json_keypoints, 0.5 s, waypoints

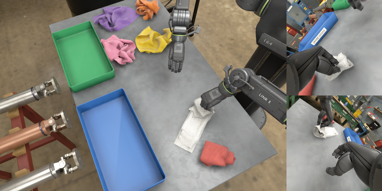R 358 -300 922, 0 0 -100, 79 62 0, 40, tips 13 13 104, 17 66 105, 4 66 106, -10 66 102, -23 68 92. L 400 -101 879, -7 4 -100, -86 51 8, 3, tips 13 -27 106, 19 -43 106, 2 -43 106, -11 -39 102, -23 -40 92. Base. Camera 853 2 1679, -32 -36 -88, -70 71 -3
{"right": {"points": [358.1, -300.1, 1042.4, 334.3, -318.3, 922.4, 381.6, -281.4, 922.4], "thumb": [12.8, 13.1, 104.5], "index": [17.4, 65.7, 105.2], "middle": [3.7, 65.7, 105.6], "ring": [-10.2, 66.2, 102.0], "little": [-23.5, 67.6, 91.8]}, "left": {"points": [408.9, -105.0, 999.1, 390.5, -94.7, 880.4, 410.4, -106.5, 878.6], "thumb": [12.8, -27.2, 105.7], "index": [19.3, -42.9, 105.8], "middle": [2.3, -43.2, 106.2], "ring": [-11.0, -39.4, 102.3], "little": [-23.5, -40.1, 91.7]}, "base": [0.0, 0.0, 0.000]}

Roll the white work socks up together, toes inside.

{"right": {"points": [358.3, -300.0, 1042.3, 334.4, -318.2, 922.3, 381.7, -281.3, 922.3]}, "left": {"points": [440.7, -119.4, 1002.3, 397.6, -101.6, 891.3, 415.2, -108.7, 885.1], "thumb": [14.0, -46.4, 99.7], "index": [17.0, -32.5, 102.1], "middle": [3.3, -37.4, 103.4], "ring": [-10.7, -38.3, 101.8], "little": [-23.3, -40.8, 91.7]}}
